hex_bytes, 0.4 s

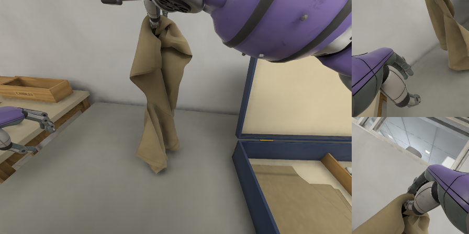R -52 31 417, -15 71 69, -16 -71 69, 3, tips 16 41 123, 21 60 124, 4 59 125, -13 56 122. L -360 280 271, 13 94 31, -35 34 -87, 45, tips 15 -17 124, 21 -77 125, 4 -77 125, -12 -77 122. Base. Head 3 38. Camera 532, 0 61 79, 100 0 0

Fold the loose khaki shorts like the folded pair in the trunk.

800800800800800800FFF80080080080080080080080080080080080080080080080080080086D800800800800800800800800800800800800800800800800800
